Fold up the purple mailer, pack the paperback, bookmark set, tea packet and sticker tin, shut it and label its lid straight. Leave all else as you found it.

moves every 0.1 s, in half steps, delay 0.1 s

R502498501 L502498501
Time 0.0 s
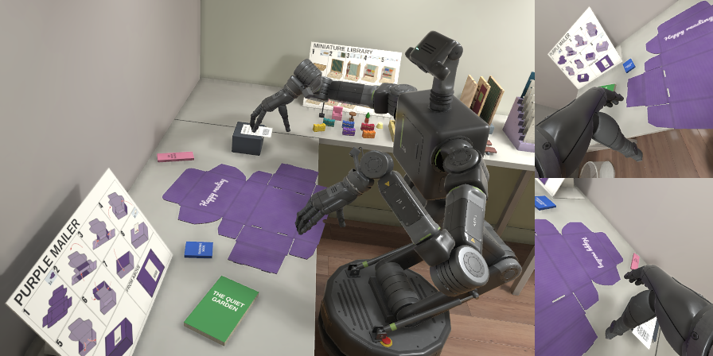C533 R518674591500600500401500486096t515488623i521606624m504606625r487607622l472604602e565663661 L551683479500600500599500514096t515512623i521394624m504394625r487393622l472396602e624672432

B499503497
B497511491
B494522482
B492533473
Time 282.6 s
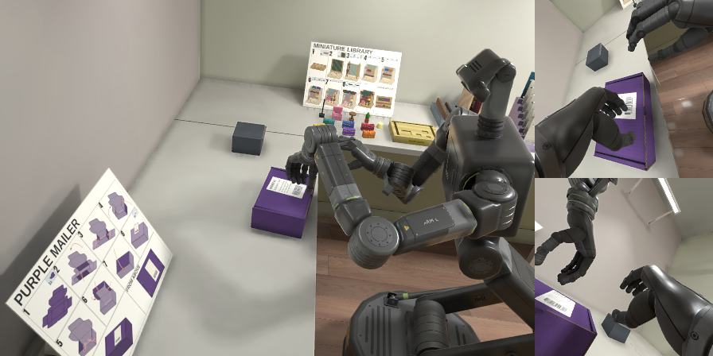C533 R566677554414540530460409509043t515518625i521576625m504576625r487576622l473578609e650727593 L545680520502599490524490404043t515482624i521424625m504424625r488424622l473422609e575659434

L508452443
L505470470
hold
hold
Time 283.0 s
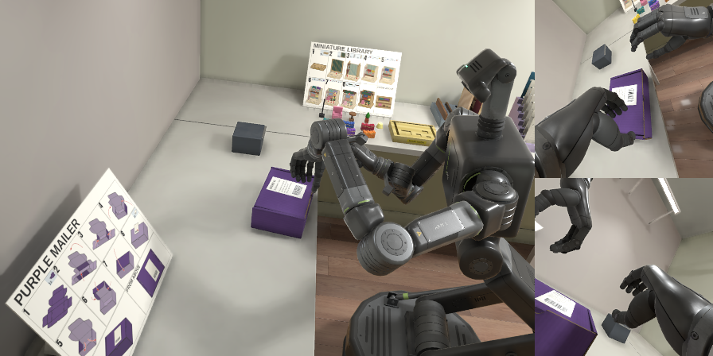C533 R566677554414540530460409509043t515518625i521576625m504576625r487576622l473578609e650727593 L546672510502599490524490404043t515482624i521424625m504424625r488424622l473422609e577656429

hold
hold
hold
hold
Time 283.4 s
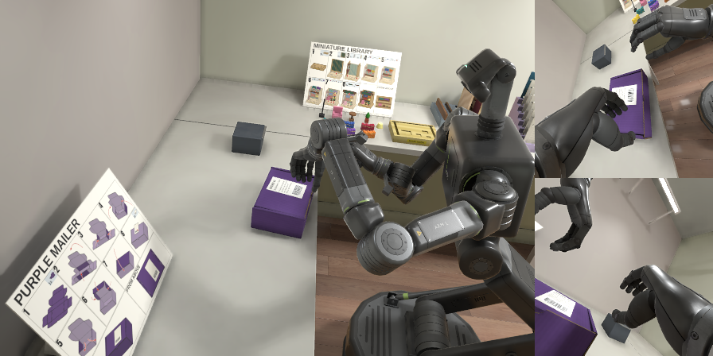C533 R566677554414540530460409509043t515518625i521576625m504576625r487576622l473578609e650727593 L546672510503599490524490404043t515482624i521424625m504424625r488424622l473422609e577656429

L503496503
hold
hold
hold
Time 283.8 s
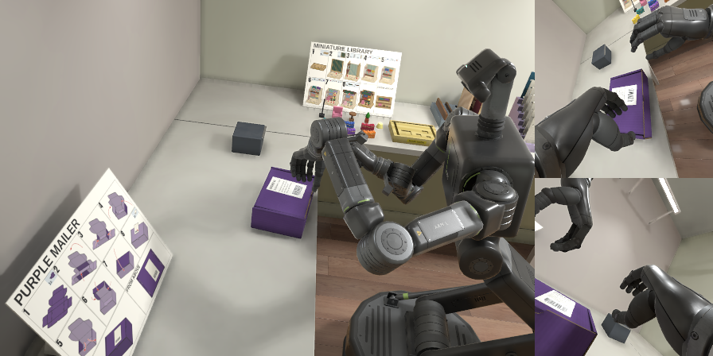C533 R566677554414540530460409509043t515518625i521576625m504576625r487576622l473578609e650727593 L546672511503599490524490404043t515482624i521424625m504424625r488424622l473422609e577656429

hold
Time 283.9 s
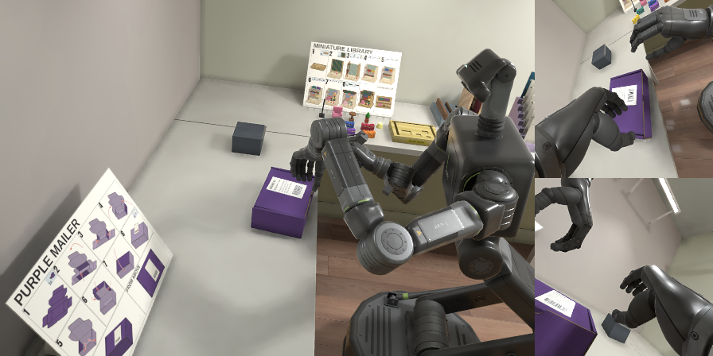C533 R566677554414540530460409509043t515518625i521576625m504576625r487576622l473578609e650727593 L546672511503599490524490404043t515482624i521424625m504424625r488424622l473422609e577656429

hold
hold
hold
hold
hold
hold
L502498501
done
